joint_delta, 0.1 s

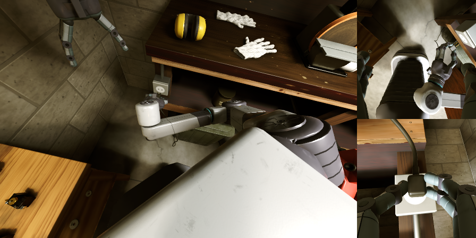R joints 41 39 -71 128 -9 -113 14, 515 -213 143, 60 -45 -66, 63 77 5, 19, tips 0 -18 144, 12 19 146, -12 18 146. L joints 151 0 -120 84 144 -76 153, 563 -58 409, 0 0 -100, 0 -100 0, 126, tips 0 75 145, 12 -74 147, -12 -74 147. Torso joints 181. Camera 168 -43 657, 33 -34 -88, -55 -83 12

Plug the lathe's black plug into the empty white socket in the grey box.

R502501500498500500497486t500535479i500469485m500470486
